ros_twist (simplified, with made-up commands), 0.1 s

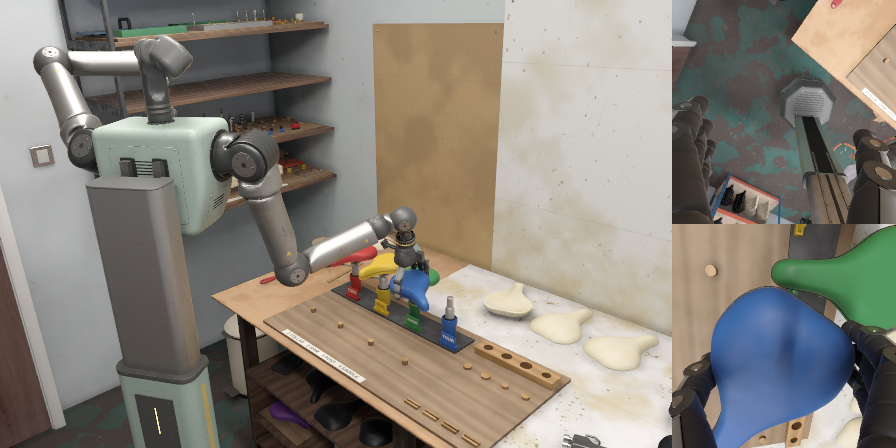R 385 -574 225, 22 -3 -98, 90 -37 21, 118, tips 0 -68 145, 23 59 147, 0 67 147, -23 62 146. L 451 262 601, 0 0 -100, 0 -100 0, 126, tips 0 76 145, 23 -74 147, 0 -74 147, -23 -74 147. Base. Camera -1207 -859 1059, 89 29 -36, 29 -96 -5

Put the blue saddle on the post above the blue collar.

right_twist: {linear: {x: 0.035, y: -0.127, z: 0.001}, angular: {x: 0.12, y: 0.00, z: -0.67}}
right_gripper: {position: 0.103}
right_thumb: {thumb_x: 0.000, thumb_y: 0.000, thumb_z: 0.000}
right_index: {index_x: 0.000, index_y: 0.000, index_z: 0.000}
right_middle: {middle_x: 0.000, middle_y: 0.000, middle_z: 0.000}
right_ring: {ring_x: 0.000, ring_y: 0.000, ring_z: 0.000}
left_twist: {linear: {x: 0.000, y: -0.003, z: 0.001}, angular: {x: 0.00, y: 0.00, z: 0.00}}
left_gripper: {position: 0.126}
left_thumb: {thumb_x: 0.000, thumb_y: 0.000, thumb_z: 0.000}
left_index: {index_x: 0.000, index_y: 0.000, index_z: 0.000}
left_middle: {middle_x: 0.000, middle_y: 0.000, middle_z: 0.000}
left_ring: {ring_x: 0.000, ring_y: 0.000, ring_z: 0.000}
cmd_vel: {linear: {x: 0.000, y: 0.000}, angular: {z: 0.00}}
